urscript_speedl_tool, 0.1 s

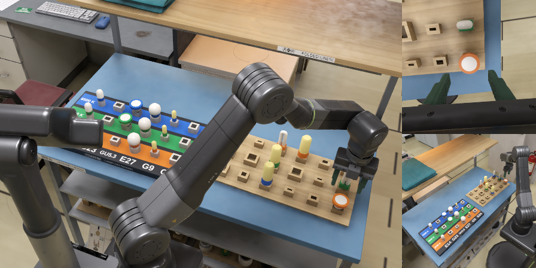R 436 1003 790, 0 100 0, 91 0 -41, 64. Base. Camera 1997, 1 71 70, 100 -1 0

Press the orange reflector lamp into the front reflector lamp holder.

speedl(in_tool([-0.003, 0.000, 0.109, 0.00, 0.00, 0.00]), a=5)
rq_move(108)
set_base([0.000, 0.000, 0.00])
